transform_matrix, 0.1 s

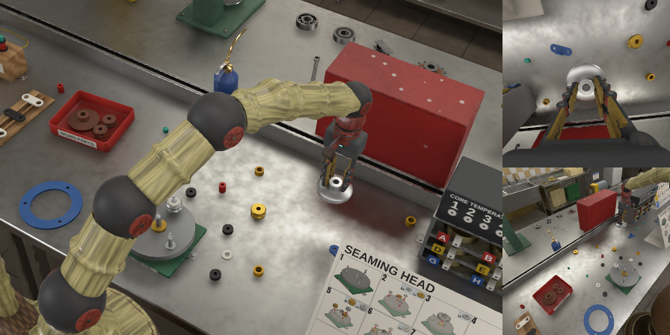R 761 -104 175, 1 0 -100, -14 99 0, 34. Base. Camera -287 -689 1467, 52 44 -73, 68 -73 5
matrix: -0.989 -0.144 0.008 0.761 -0.144 0.990 0.003 -0.104 -0.008 0.002 -1.000 0.175; gripper: 0.034
base: 0.000 0.000 0.000

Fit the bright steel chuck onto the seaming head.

matrix: -0.990 -0.144 -0.003 0.716 -0.144 0.990 0.007 -0.068 0.002 0.007 -1.000 0.178; gripper: 0.026
